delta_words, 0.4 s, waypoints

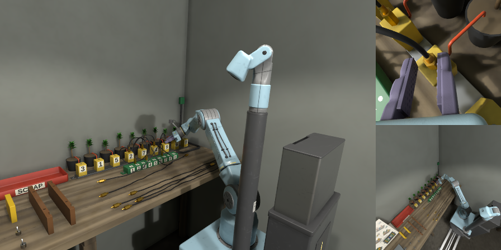R -115 430 1369, -85 51 -15, -18 0 98, 24. Base. Camera 510, 1 23 97, 100 -5 0

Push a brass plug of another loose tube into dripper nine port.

R right 36 up 56 away 5 tipaway 1 cw 7 B500500500
